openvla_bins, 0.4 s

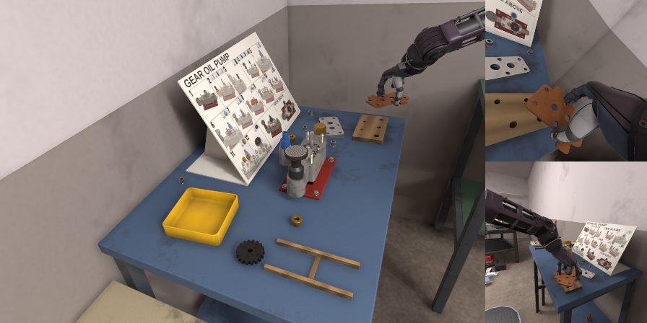R 435 -189 961, 10 82 57, -31 -52 80, 53, tips 13 9 105, 20 75 107, 6 74 105, -9 36 47, -18 35 43. Base. Camera 518, -10 -82 -57

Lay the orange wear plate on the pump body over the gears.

125 104 111 128 128 128 119 128 128 128 128 128 128 128 128 128 128 128 128 128 128 128 128 128 128
